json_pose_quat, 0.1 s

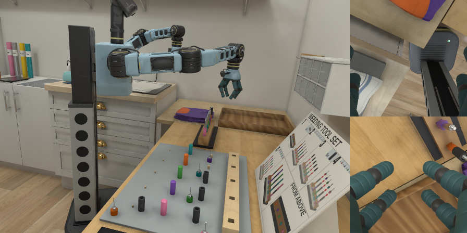R 610 -125 219, 0 1 -100, -53 85 1, 30, tips 19 -23 131, 19 23 131, -19 23 131, -19 -22 131. L 396 219 299, -1 0 -100, 0 -100 0, 112, tips 19 66 131, 19 -66 131, -19 -66 131, -19 66 131. Base. Camera 72 -1266 466, 22 93 -29, 98 -21 6
{"right": {"position": [0.610, -0.125, 0.219], "rotation": [0.000, 0.277, -0.961, -0.004], "gripper": 0.030, "thumb": [0.019, -0.023, 0.131], "index": [0.019, 0.023, 0.131], "middle": [-0.019, 0.023, 0.131], "ring": [-0.019, -0.022, 0.131]}, "left": {"position": [0.396, 0.219, 0.299], "rotation": [0.002, -1.000, 0.000, 0.003], "gripper": 0.112, "thumb": [0.019, 0.066, 0.131], "index": [0.019, -0.066, 0.131], "middle": [-0.019, -0.066, 0.131], "ring": [-0.019, 0.066, 0.131]}, "base": [0.000, 0.000, 0.000]}

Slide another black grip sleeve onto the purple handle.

{"right": {"position": [0.608, -0.123, 0.221], "rotation": [0.000, 0.277, -0.961, -0.002], "thumb": [0.019, -0.024, 0.130], "index": [0.019, 0.024, 0.131], "ring": [-0.019, -0.023, 0.131]}, "left": {"position": [0.394, 0.222, 0.299], "rotation": [0.001, -1.000, 0.000, 0.002]}, "base": [0.007, -0.017, 0.000]}
